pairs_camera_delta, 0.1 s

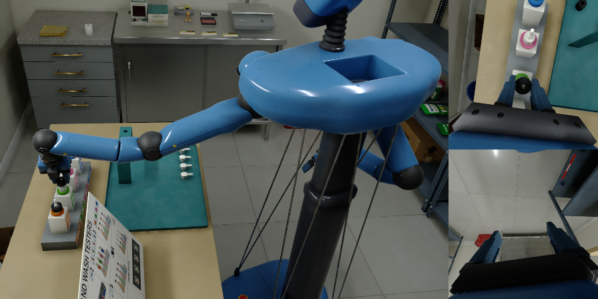R 399 76 1910, -28 41 87, -90 20 -38, 94. L -564 101 1492, -10 56 82, 99 -3 14, 33. Base. Camera 1160, 7 -81 -58

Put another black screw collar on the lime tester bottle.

R: position x=+0 y=+0 z=+0 | L: position x=-1 y=+7 z=+5 rotation rx=+0.0 ry=-0.1 rz=+0.0 grip=-33 | base forward=+0 left=+0 turn_left=+0.0
